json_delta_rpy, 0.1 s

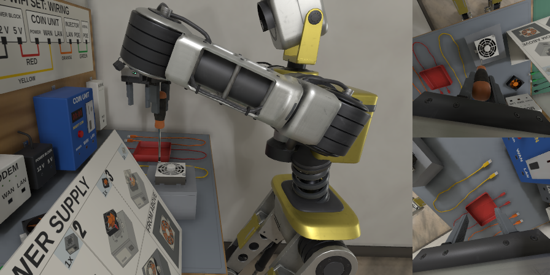R 474 -295 234, 0 0 -100, 94 -34 0, 59. L 366 -65 279, 2 0 -100, 46 89 1, 29. Base. Camera 263 622 447, -4 -94 -34, -100 2 6

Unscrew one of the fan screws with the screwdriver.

{"left": {"position": {"x": -0.5, "y": -0.2, "z": -0.2}, "rotation": {"roll": 0.1, "pitch": -0.2, "yaw": 12.7}, "grip": 0.00}}
